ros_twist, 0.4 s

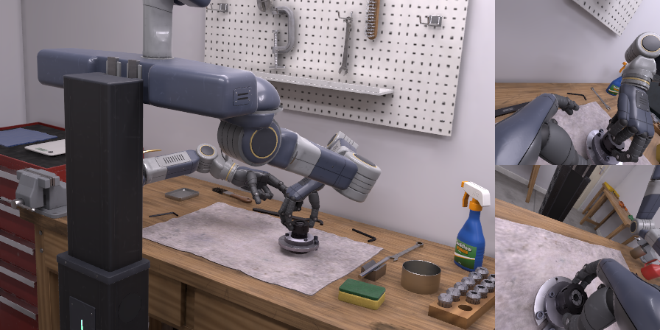R 485 -101 79, 0 1 -100, -83 56 0, 47, tips 15 16 125, 24 78 126, 6 77 126, -10 40 66, -21 39 60. L 525 20 117, -27 -84 -47, -95 30 0, 93, tips 15 7 124, 24 -101 125, 7 -101 125, -10 -40 66, -22 -39 59. Base. Camera -932 -956 677, 78 57 -26, 60 -80 4

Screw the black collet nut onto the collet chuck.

right_twist: {linear: {x: -0.002, y: 0.000, z: -0.002}, angular: {x: -0.01, y: 0.01, z: -1.65}}
right_gripper: {position: 0.027}
right_thumb: {thumb_x: 0.008, thumb_y: 0.090, thumb_z: -0.030}
right_index: {index_x: -0.004, index_y: -0.046, index_z: -0.013}
right_middle: {middle_x: 0.000, middle_y: -0.041, middle_z: -0.015}
right_ring: {ring_x: 0.000, ring_y: -0.001, ring_z: -0.007}
right_little: {little_x: 0.002, little_y: 0.000, little_z: -0.008}
left_twist: {linear: {x: 0.000, y: 0.000, z: 0.000}, angular: {x: 0.00, y: 0.00, z: 0.00}}
left_gripper: {position: 0.093}
left_thumb: {thumb_x: 0.000, thumb_y: 0.000, thumb_z: 0.000}
left_index: {index_x: 0.000, index_y: 0.000, index_z: 0.000}
left_middle: {middle_x: 0.000, middle_y: 0.000, middle_z: 0.000}
left_ring: {ring_x: 0.000, ring_y: 0.000, ring_z: 0.000}
left_little: {little_x: 0.000, little_y: 0.000, little_z: 0.000}
cmd_vel: {linear: {x: 0.000, y: 0.000}, angular: {z: 0.000}}
